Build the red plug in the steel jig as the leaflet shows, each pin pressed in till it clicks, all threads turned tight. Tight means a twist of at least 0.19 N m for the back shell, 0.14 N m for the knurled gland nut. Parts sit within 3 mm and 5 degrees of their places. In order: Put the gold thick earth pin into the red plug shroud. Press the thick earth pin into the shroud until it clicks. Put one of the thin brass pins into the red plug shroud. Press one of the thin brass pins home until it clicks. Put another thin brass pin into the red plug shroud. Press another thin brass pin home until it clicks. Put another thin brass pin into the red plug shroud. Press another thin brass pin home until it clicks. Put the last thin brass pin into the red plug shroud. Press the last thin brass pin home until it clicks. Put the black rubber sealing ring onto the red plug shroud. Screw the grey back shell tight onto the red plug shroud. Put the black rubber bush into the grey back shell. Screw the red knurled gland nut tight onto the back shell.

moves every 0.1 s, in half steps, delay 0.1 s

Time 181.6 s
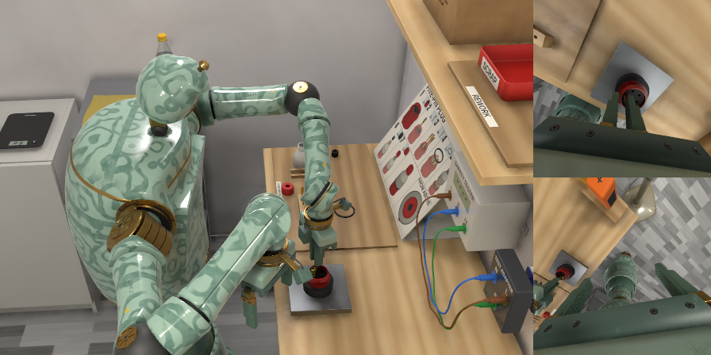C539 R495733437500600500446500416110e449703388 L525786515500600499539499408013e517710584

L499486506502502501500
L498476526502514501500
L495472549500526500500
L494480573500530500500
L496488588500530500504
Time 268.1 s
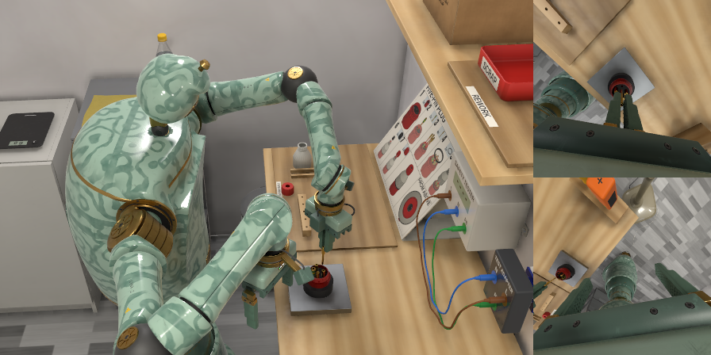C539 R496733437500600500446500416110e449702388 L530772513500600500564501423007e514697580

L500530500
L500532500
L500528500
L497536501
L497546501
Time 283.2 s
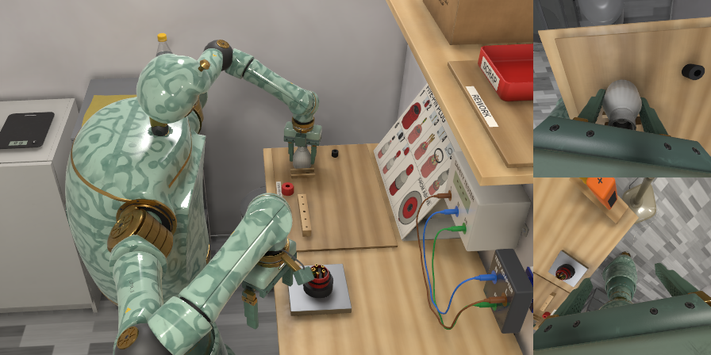C539 R496733437500600500446500416110e449702388 L520802640500600501597500476058e457718660

L501476494
L500470473
L501468446499500502500
L503470419
L504476401
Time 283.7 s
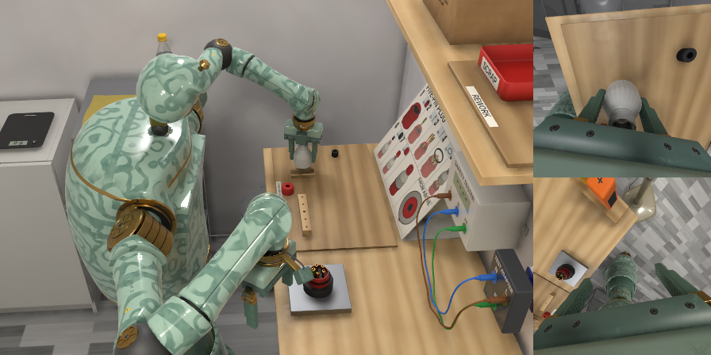C539 R495733437500600500446500416110e449702388 L521794629499600501597501476058e460717659

L503480394
L503480394e565482475
L503482394e570478468
L504482392e573476463
L502482391
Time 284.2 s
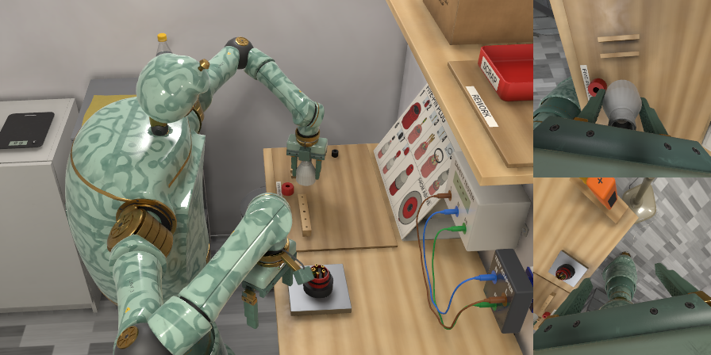C539 R496733437500600500446500416110e449702388 L522789600500600501597501476058e478712652

L503482394
L503482394
L504480392e577460425
L504480392e577414398
L503482394e564388375
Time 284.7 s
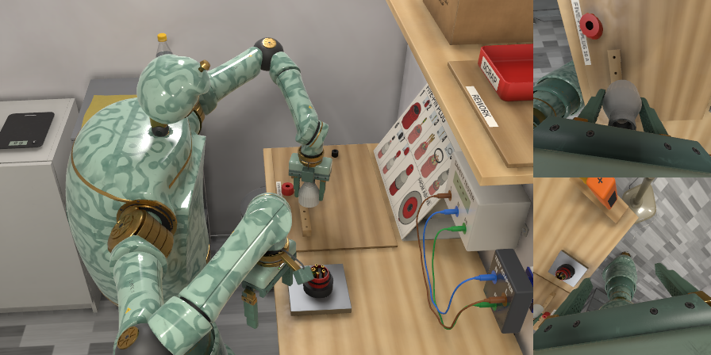C539 R496733437500600500446500416110e449702388 L523785571499600501597501476058e499700631

L505480394498498499500e548400367
L504482396e533424371
L506480395e523448377
L505480394e515468387
L504480392e509480395
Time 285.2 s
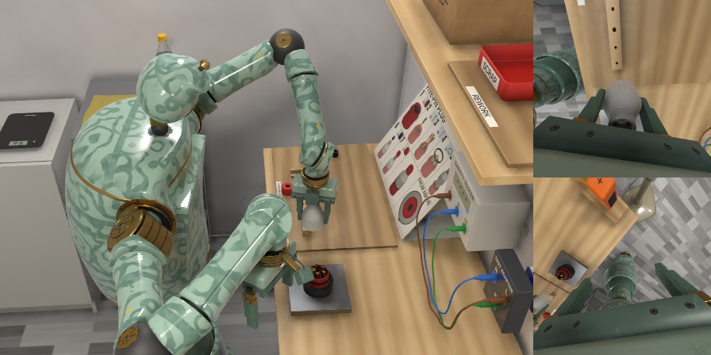C539 R496733437500600500446500416110e449702388 L524780542499600501597501477058e508682597

L504482392e505490399
L505484393e502500404
L504486396e497504409
L502494409
L501506428
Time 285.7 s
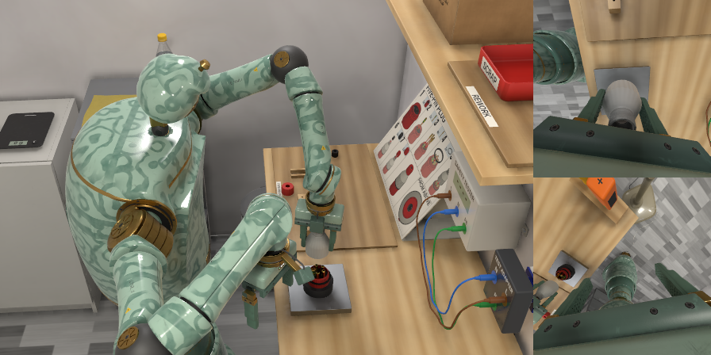C539 R496733437500600500446500416110e449702388 L525777514499600501597501477058e508682571

L502514461
L502516487
L502512501
hold
L499500502
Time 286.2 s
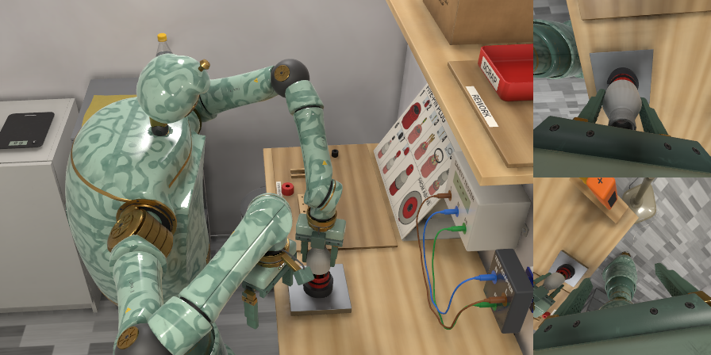C539 R496733437500600500446500416110e449702388 L526780509500600500597500477058e508685567

hold
hold
hold
L500510500
L500520500
L500520500
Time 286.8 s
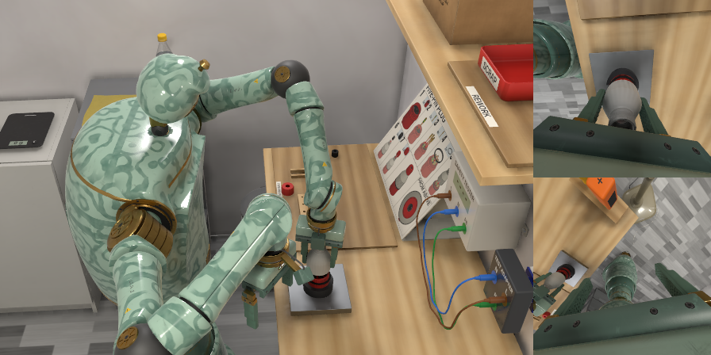C539 R496733437500600500446500416110e449702388 L525782509500600500597500477058e509687566

L500518500
L500516500
L500516500
L497510501
L497504501
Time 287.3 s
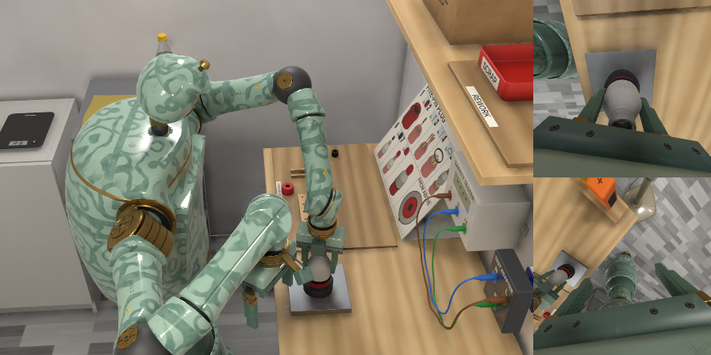C539 R495733437500600500446500416110e449702388 L526786509500600500597500477058e510689565

hold
hold
L497504501499546502500
L497504501499592502500
L500504500499612502500
L500504500499614502500e516538526
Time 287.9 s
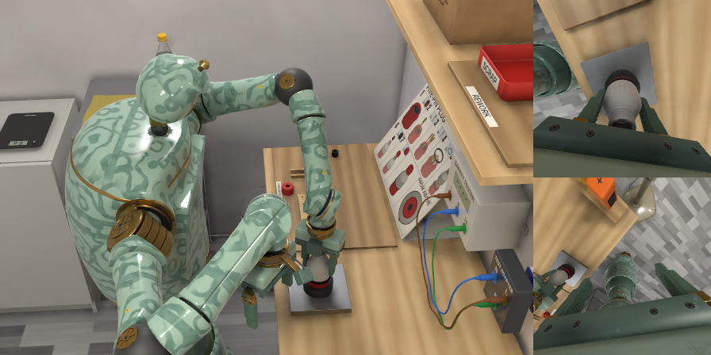C539 R496733437500600500446500416110e449702388 L526786509500600501579500438058e512694569

L500504500499612502500
L498504499499612502500
L497504501499614502500
L497504501499614502500
L497504501499614502500
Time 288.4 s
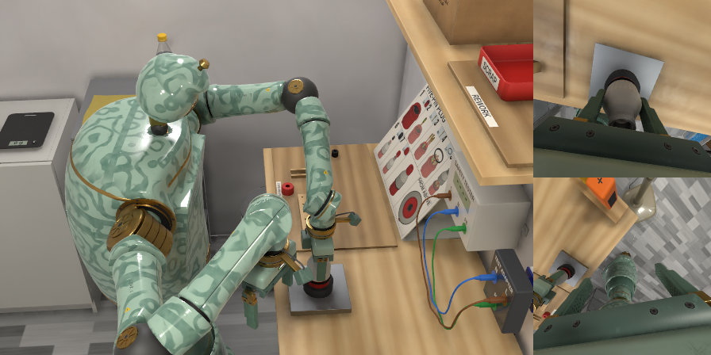C539 R496733437500600500446500416110e448702388 L526786509501600501486501401058e515704574

L497504501499612502500
L497504501499614502500
L497504501499614502500
L497504501501614503500
L497504501501614503500
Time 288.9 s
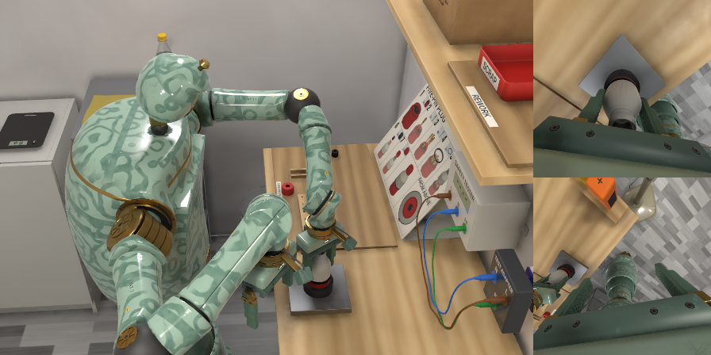C539 R496733437500600501446500416110e448702388 L526787509501600500407501462058e517714578

L497504501499612502500
L497504501499614502500
L497504501499614502500
L497504501499614502500
L497504501499612502500
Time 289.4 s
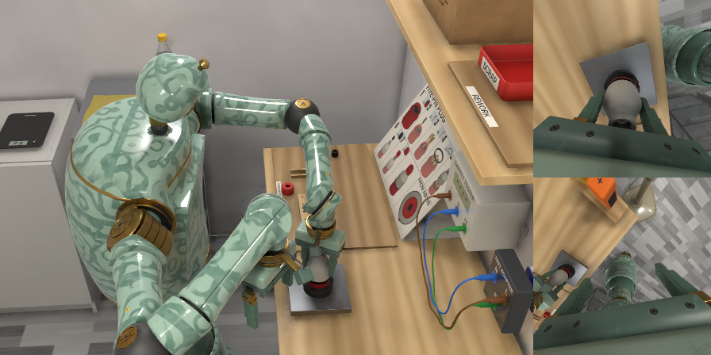C539 R496733437500600500446500416110e448702388 L526787509500600500421500561058e516723580

L499504502499614502500
L499504502499614502500
L497504501500612500500
L497504501500614500500
L499504502499614502500
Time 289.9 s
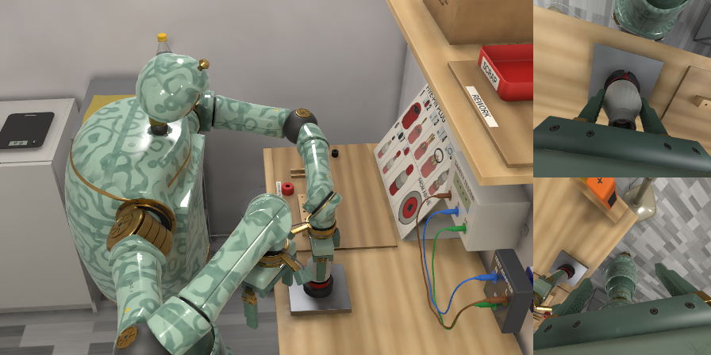C539 R495733437500600500446500416110e448702388 L526787509500600500513500599058e515731580

L499504502499614502500
L499504502499612502500
L499504502499614502500
L499504502499614502500
L497504501499614502500
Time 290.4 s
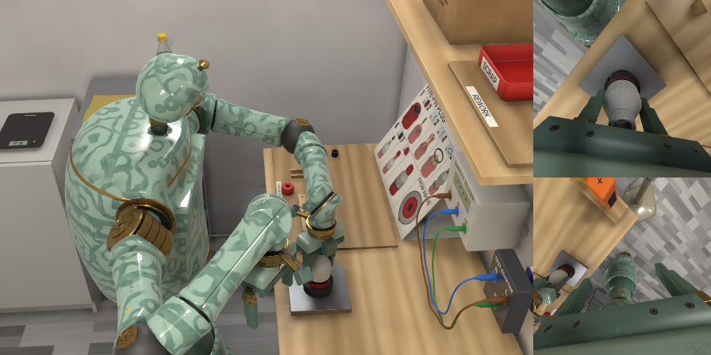C539 R495733437500600500446500416110e448702388 L526787509500600501592500538058e513738579

L498504499499608502500
L499504502499580502500
L499504502499548502512
L497504501499522502500
hold
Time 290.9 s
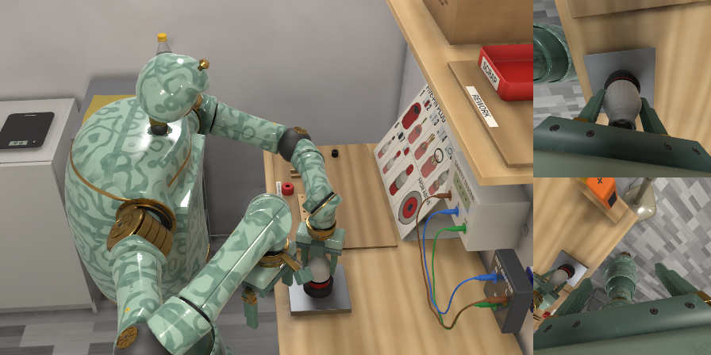C539 R495733437500600500446500416110e448702388 L526787509500600501595500468070e512743579

L500498500
L500498500500496500500
L500498500500474500500
L500498500500448500500
L499498502500420500500
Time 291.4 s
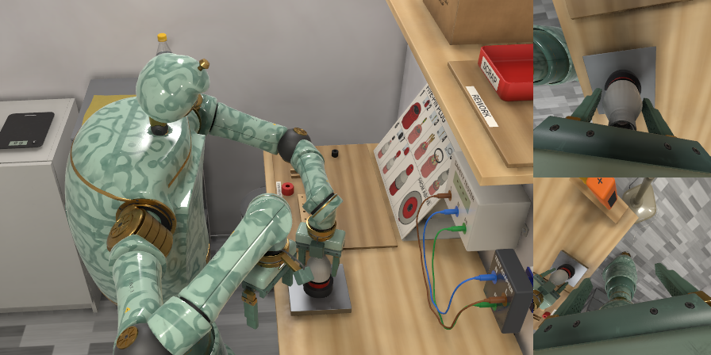C539 R496733437500600500446500416110e448702388 L526788509500600500598500480070e512741579

L499498502502400501500e509480505
L500498500502390501500
L498500499503390499500
L498498499503388499500
L497498501500388500500
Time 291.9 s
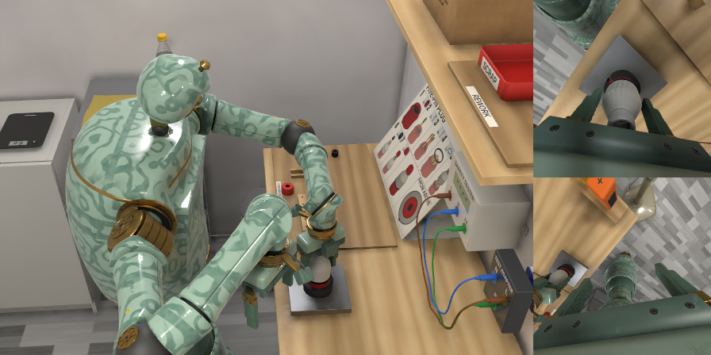C539 R496733437500600500446500416110e449702388 L526788509500600501573500568070e515734580

L499498502500388500500
L500498500500390500500
L498498499502390501500
L498498499502390501500
L500498500503388499500
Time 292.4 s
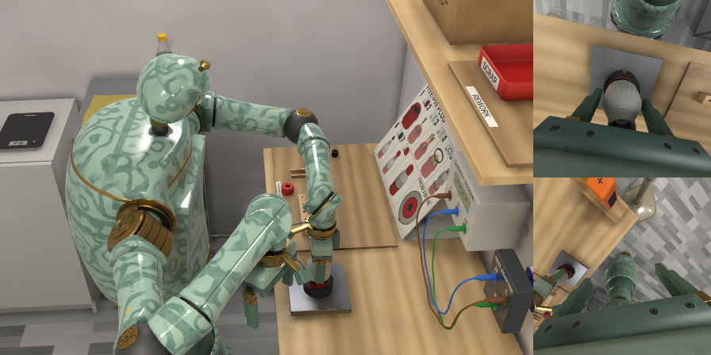C539 R496733437500600500446500416110e449702388 L525787509499600500478499598070e516726580

L500498500503388499500
L500498500500388500500
L500498500500388500500
L499500502502390501500
L499498502502390501500
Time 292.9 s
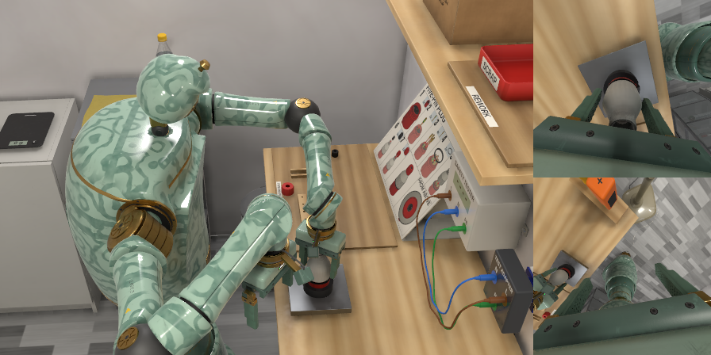C539 R496733437500600500446500416110e449702388 L526787509500600500405500530070e517717578

L500498500500388500500
L500498500501388498500
L498498499502388501500
L498498499502392501500
L500498500500404500500
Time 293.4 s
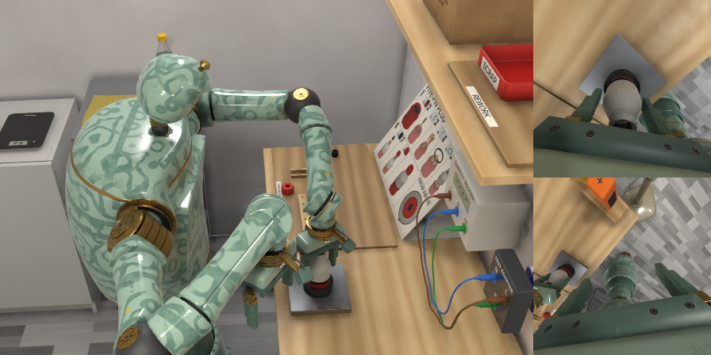C539 R496733437500600500446500416110e449702388 L526787509500600501426500432070e516708576

L499498502500418500500
L499498502500440500500
L499500502500462500500
L500498500500482500500
hold
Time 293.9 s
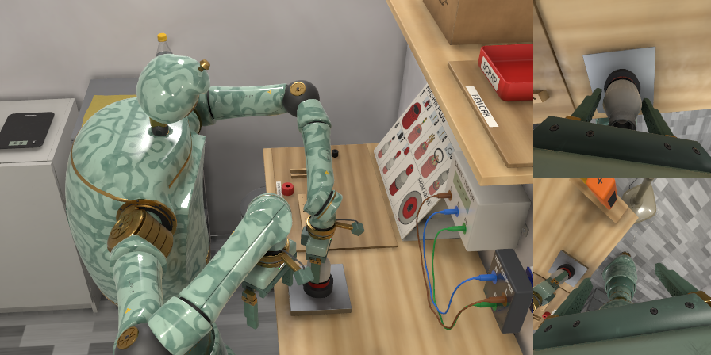C539 R496733437500600500446500416110e449702388 L526787509500600500476500403070e515703574

hold
L497500501500500500483
hold
L500500500
hold
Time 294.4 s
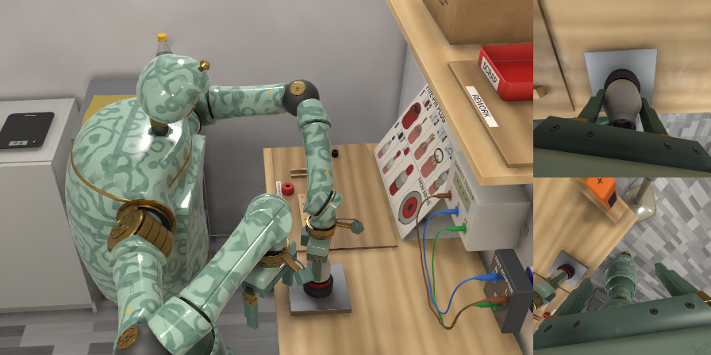C539 R496733437500600500446500416110e449702388 L526787509499600500477500403058e515703574

hold
L500500500500500500493
hold
L500500500500500500504
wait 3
L500500500500526500500
L500500500498554499500
L500500500498582499500
